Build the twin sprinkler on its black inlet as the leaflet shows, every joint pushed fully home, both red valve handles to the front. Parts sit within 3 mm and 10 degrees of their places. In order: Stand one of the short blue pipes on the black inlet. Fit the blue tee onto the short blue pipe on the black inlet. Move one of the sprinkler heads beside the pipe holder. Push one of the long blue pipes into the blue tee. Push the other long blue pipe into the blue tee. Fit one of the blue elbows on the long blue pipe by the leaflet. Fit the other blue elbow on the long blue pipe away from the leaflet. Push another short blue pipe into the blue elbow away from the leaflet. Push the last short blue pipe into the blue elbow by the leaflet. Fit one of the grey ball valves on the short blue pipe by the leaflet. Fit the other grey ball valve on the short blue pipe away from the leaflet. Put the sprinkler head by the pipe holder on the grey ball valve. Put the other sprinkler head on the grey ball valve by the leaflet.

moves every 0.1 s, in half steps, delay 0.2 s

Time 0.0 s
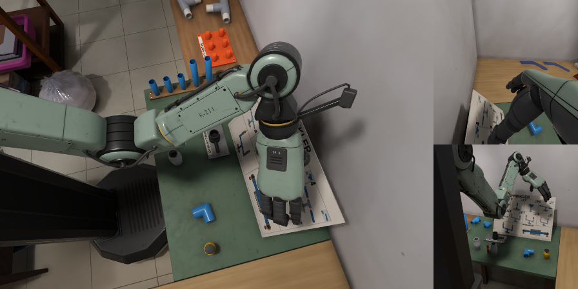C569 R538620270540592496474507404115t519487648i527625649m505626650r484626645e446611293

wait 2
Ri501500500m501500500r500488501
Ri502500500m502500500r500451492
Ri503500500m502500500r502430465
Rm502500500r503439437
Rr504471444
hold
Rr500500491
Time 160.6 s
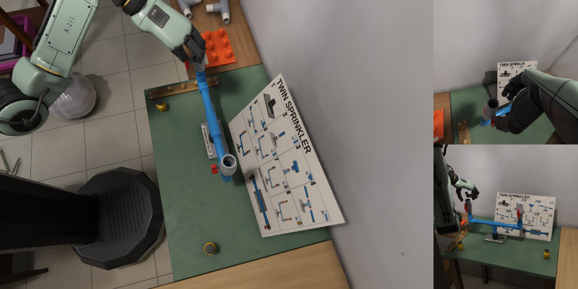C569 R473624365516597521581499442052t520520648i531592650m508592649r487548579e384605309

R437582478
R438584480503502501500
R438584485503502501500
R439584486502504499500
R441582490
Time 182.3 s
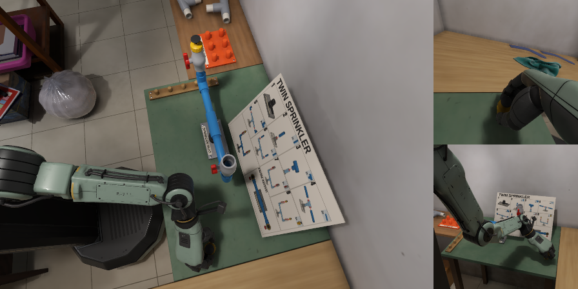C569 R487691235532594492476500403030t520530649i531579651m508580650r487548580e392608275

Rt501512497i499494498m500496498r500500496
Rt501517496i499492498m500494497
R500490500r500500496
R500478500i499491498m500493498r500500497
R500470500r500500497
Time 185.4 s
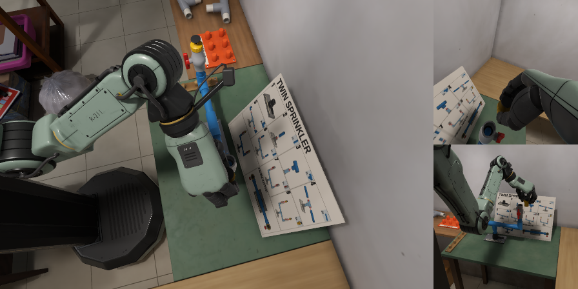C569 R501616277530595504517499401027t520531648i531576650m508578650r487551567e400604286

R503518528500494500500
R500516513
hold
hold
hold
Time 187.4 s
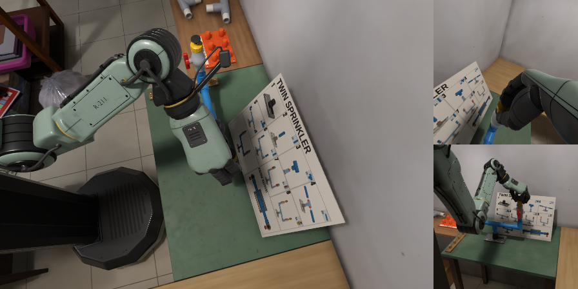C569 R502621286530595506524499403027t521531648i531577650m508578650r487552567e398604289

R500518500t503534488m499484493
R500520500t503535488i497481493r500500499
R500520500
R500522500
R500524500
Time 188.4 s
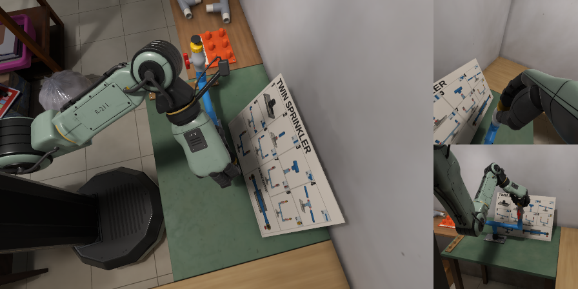C569 R502626286531595506524498403025t521532648i531577650m508577649r487552567e396605289

R499518503
Rt501534488
hold
hold
R501508502
R501498502
R501498502
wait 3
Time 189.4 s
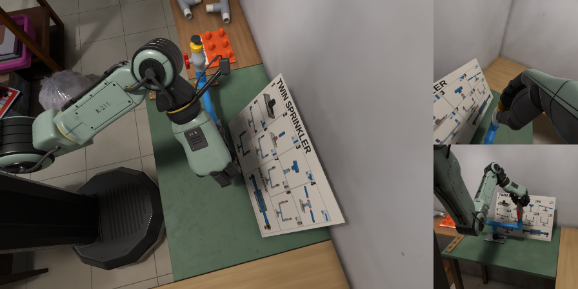C569 R502626286530595506524499403025t521532648i530576650m508577649r487552567e397605289

hold
R500500500t500527492i498486496m500488496
R500498500t500509498i499495499m500496499
Rt500499500i500501500m500501500
hold
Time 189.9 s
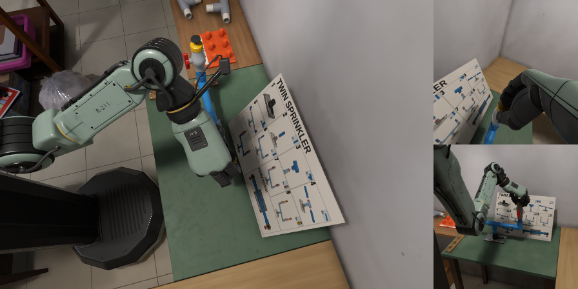C569 R502626286530595506524499403026t521532648i530577650m508577649r487552567e397605289

Ri500501500
Rt500500499i500501500m500501500
Rt500498500i500503500m500503500
R498496501t500495500i500508500m500507500r500499504
R493478499t499491500i500510500m500511500r500499506
R485458497t499494500i500509500r500499506
R472444494500498496500r500499507
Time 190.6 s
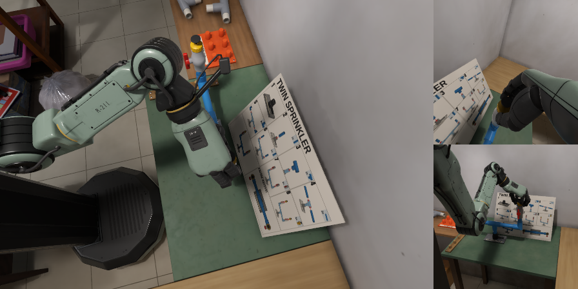C569 R502625286530595506524498403035t521528648i531581650m508582649r487551568e397605289

R461438491498496492500r500499506
R453440488496494488500r500498505
R452446489495492487500r500499503
R457458491496492488500
R467468492495494491500
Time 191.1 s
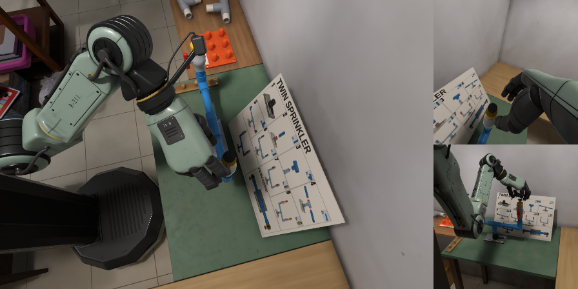C569 R493610284536593506526496404050t520521648i531590650m508591650r487549578e392607288

R482482496
R495496498499500498500
R500502500
hold
hold
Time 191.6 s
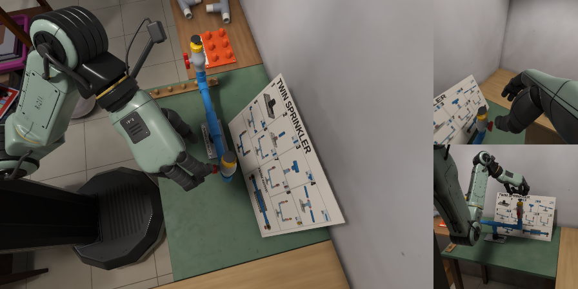C569 R486603283542591505530491405050t520521648i531590650m508591650r487549580e386609287

hold
hold
hold
hold
hold
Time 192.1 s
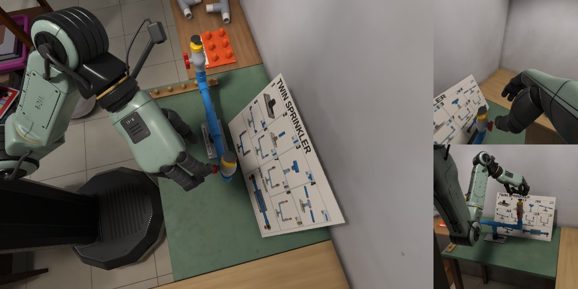C569 R486603283542591505530491405050t520521648i531590650m508591650r487549580e386609287

hold
hold
hold
hold
hold
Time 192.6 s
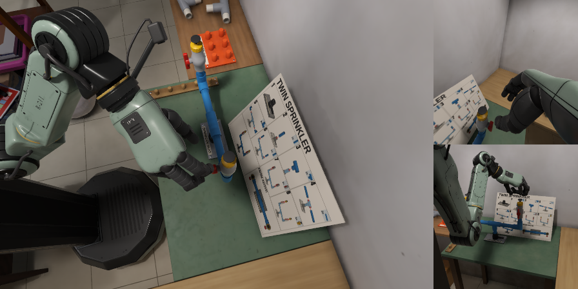C569 R486603283542591505530491405050t520521648i531590650m508591650r487549580e386609287

done
